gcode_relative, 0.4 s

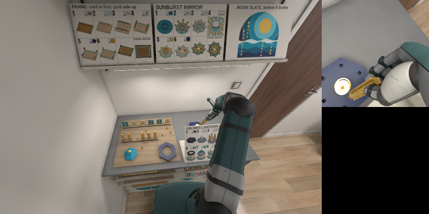R 638 -221 1006, -5 50 -86, 35 -80 -49, 4, tips 15 39 123, 24 57 125, 6 58 124. Base. Camera 23 173 1706, 74 1 -68, 1 -100 0

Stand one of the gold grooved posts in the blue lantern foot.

G91 G1 X9.7 Y-44.8 Z-48.3 A2.1 B-2.3 C-16.5 S0.0
